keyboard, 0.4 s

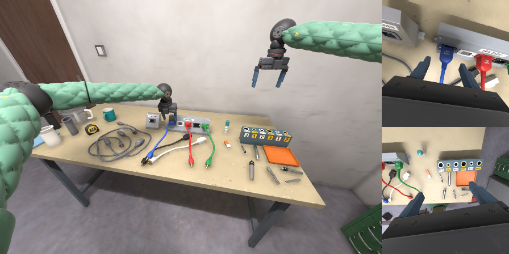R 372 170 642, 0 100 0, 100 0 -1, 110. L -141 425 755, 5 97 22, 98 0 -18, 70. Camera 542, 0 55 84, 100 0 0

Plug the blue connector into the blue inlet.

L> a3 r66 s19
